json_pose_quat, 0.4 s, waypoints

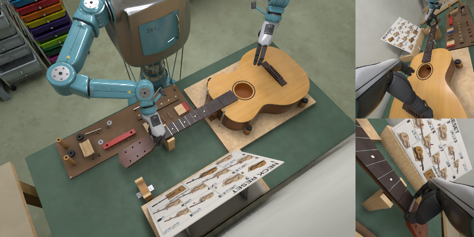R 536 -263 120, 1 -26 -97, 100 0 1, 26, tips 15 18 124, 15 73 125, 7 45 63. L 460 303 229, 0 0 -100, -71 71 0, 96, tips 15 12 123, 21 -106 124, 4 -106 125. Base. Camera 919 -389 1089, -38 24 -89, 52 85 0
{"right": {"position": [0.536, -0.263, 0.120], "rotation": [0.096, 0.702, 0.700, -0.089], "gripper": 0.026, "thumb": [0.015, 0.018, 0.124], "index": [0.015, 0.073, 0.125], "middle": [0.007, 0.045, 0.063]}, "left": {"position": [0.460, 0.303, 0.229], "rotation": [0.001, -0.383, 0.924, 0.002], "gripper": 0.096, "thumb": [0.015, 0.012, 0.123], "index": [0.021, -0.106, 0.124], "middle": [0.004, -0.106, 0.125]}, "base": [0.000, 0.000, 0.000]}

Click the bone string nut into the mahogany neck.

{"right": {"position": [0.536, -0.263, 0.115], "rotation": [0.098, 0.701, 0.700, -0.093], "gripper": 0.012, "thumb": [0.015, 0.029, 0.123], "index": [0.016, 0.063, 0.124]}, "left": {"position": [0.461, 0.303, 0.229]}}
